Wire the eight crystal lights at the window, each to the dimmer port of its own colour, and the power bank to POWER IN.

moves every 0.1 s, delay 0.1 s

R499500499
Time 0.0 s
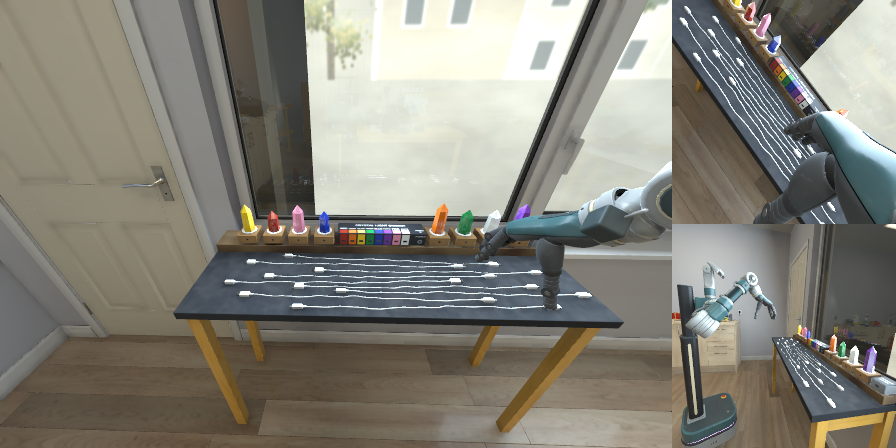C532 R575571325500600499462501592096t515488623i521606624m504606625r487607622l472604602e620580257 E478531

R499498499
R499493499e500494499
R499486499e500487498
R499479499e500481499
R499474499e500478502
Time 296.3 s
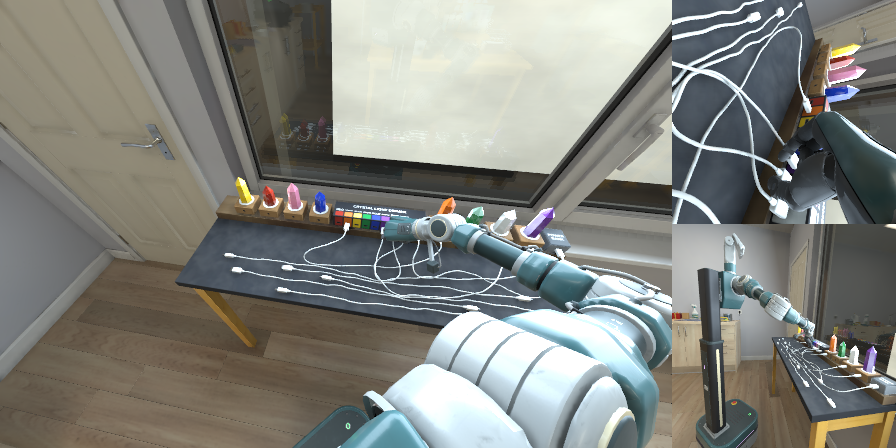C549 R547658375507587549401499516012t515528624i515565625m507544567r490541561l478540554e606589282 E465548

Rm500501504r500501503l500500503
Rm500500502r500500502l500500503
Rm500500502r500500502
R500500499t500504500i501495500m500499503r500499502l501500502
R501502500
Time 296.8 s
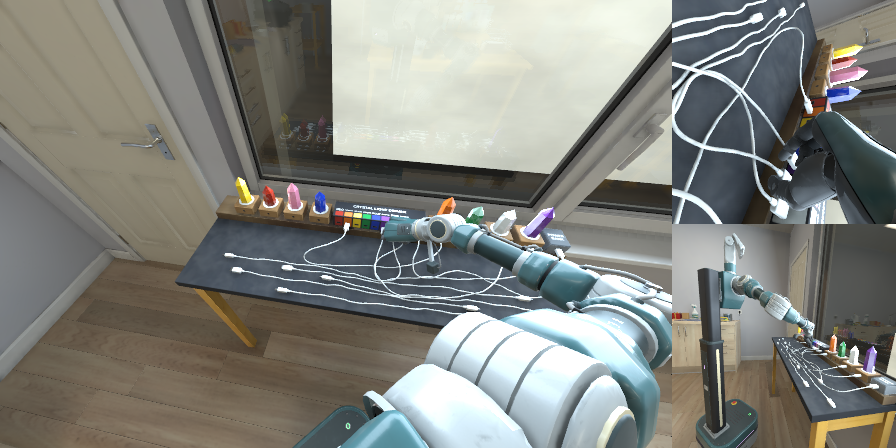C549 R547658374508587549401499516010t515529624i515565625m507544572r490541565l479539558e606588282 E465548

R501502500i501494500l500500501
R500501500t499503500i500495500
Rt500503500
Rt500503501
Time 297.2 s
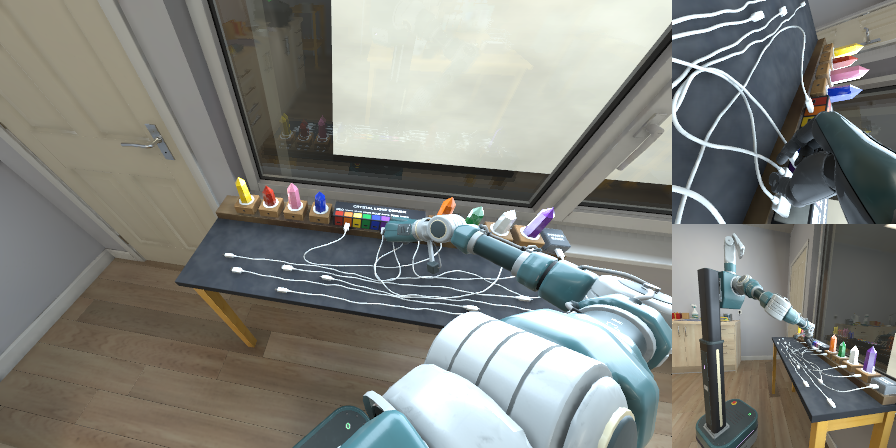C549 R547659375508587549401499516002t515533624i516558626m507543574r490541566l478539560e606589282 E465548

R500498500t500501500i500497499
R501496502t501509497i502489496m500500498r500500499l501500499
R502496504t500502500i500501500m499500500r500500501l501500500e499497504
R502497504
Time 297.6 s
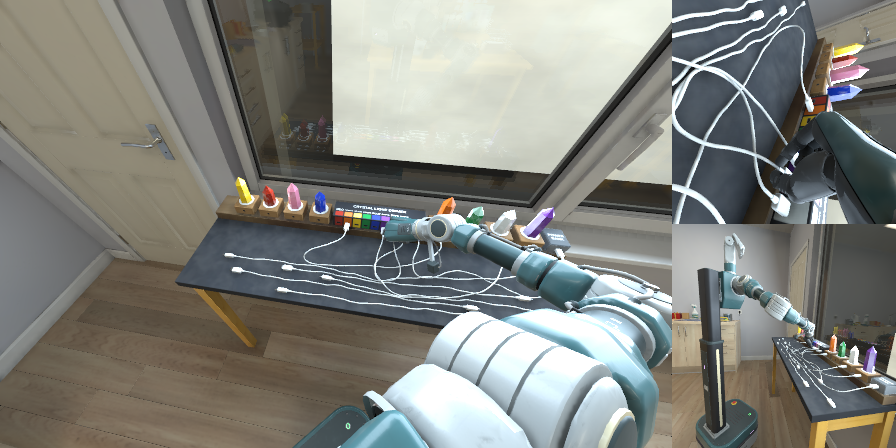C549 R548658375507587549401499516000t516537624i517553624m507543573r490540565l479539559e606588283 E465548

R501497506t500504499i500498499r500499500
R501497508t500511496i501490497m500500498r500500497l500500498
R501497508t501513495i502488496m501500497
R502498508t500512496i501490497m501500497r500500497l501500497
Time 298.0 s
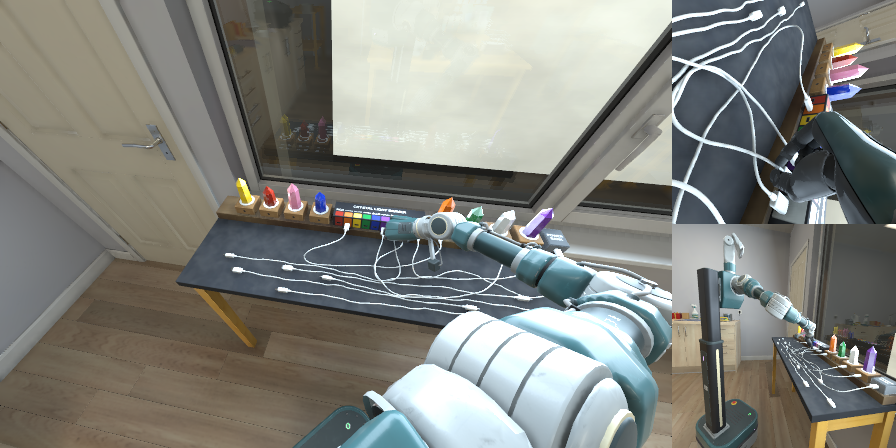C549 R548659377507587548401499516000t516537624i517553624m506543573r490540565l479539558e606588285 E465548

Rt500510497i500493498m500500497r500500497
Rt500507498i500496499m500500497r500500497l501500497
Rt500506498i500497499m500500497r500500497
R500497508t500505499i500499500m500500497r500501498l500501498
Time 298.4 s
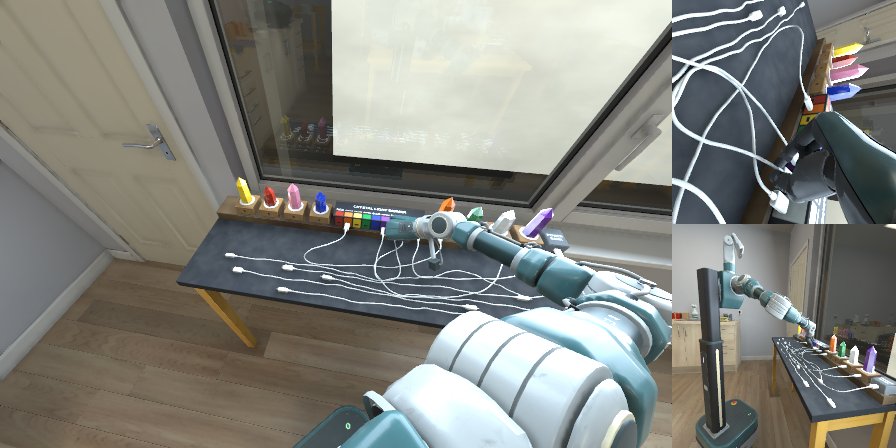C549 R549659377507588548401499516000t516536624i518552625m506543568r490540561l479539555e606589285 E465548

R499497510t499504499i499500500m500501499
R498496512m500501501r499501501l500501501
R499495514i499501500m500500503l500500502
R500494515t500504499i499502501r500500502
